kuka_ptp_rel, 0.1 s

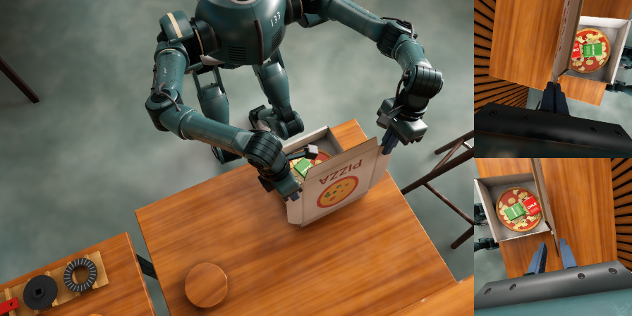R joints 114 22 -88 55 -73 92 -58, 604 -125 247, 23 27 -93, 97 5 26, 26. L joints 101 20 -58 58 -98 105 -54, 600 140 246, 24 -25 -94, -97 -1 -25, 2. Torso joints 249. Base. Camera 841 -332 1189, -36 12 -92, 39 92 -3

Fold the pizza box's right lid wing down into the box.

R: PTP_REL {A1 -0.03, A2 -0.08, A3 0.01, A4 -0.18, A5 0.05, A6 0.08, A7 -0.08}
R: GRIP(20.5)
L: GRIP(3.1)
